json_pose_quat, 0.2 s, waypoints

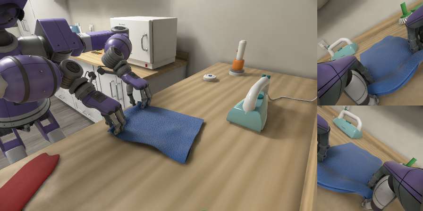R 483 154 19, 15 12 -98, 95 24 17, 22, tips 16 22 125, 21 59 126, 4 60 125, -13 62 121. L 436 306 20, 19 -3 -98, -95 -25 -17, 28, tips 15 -19 125, 21 -62 126, 4 -63 126, -12 -60 122. Camera 907 -120 371, -57 66 -49, 76 65 -1
{"right": {"position": [0.483, 0.154, 0.019], "rotation": [0.023, 0.608, 0.788, 0.093], "gripper": 0.022, "thumb": [0.016, 0.022, 0.125], "index": [0.021, 0.059, 0.126], "middle": [0.004, 0.060, 0.125], "ring": [-0.013, 0.062, 0.121]}, "left": {"position": [0.436, 0.306, 0.020], "rotation": [0.046, -0.785, 0.612, -0.082], "gripper": 0.028, "thumb": [0.015, -0.019, 0.125], "index": [0.021, -0.062, 0.126], "middle": [0.004, -0.063, 0.126], "ring": [-0.012, -0.060, 0.122]}}

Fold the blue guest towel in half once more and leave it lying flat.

{"right": {"position": [0.486, 0.155, 0.015], "rotation": [0.031, 0.607, 0.788, 0.097], "gripper": 0.005, "thumb": [0.015, 0.029, 0.125], "index": [0.021, 0.057, 0.125], "middle": [0.004, 0.055, 0.125], "ring": [-0.013, 0.058, 0.121]}, "left": {"position": [0.441, 0.309, 0.016], "rotation": [0.057, -0.784, 0.612, -0.089], "gripper": 0.015, "thumb": [0.015, -0.027, 0.125], "index": [0.021, -0.054, 0.125], "middle": [0.004, -0.058, 0.125], "ring": [-0.012, -0.054, 0.122]}}
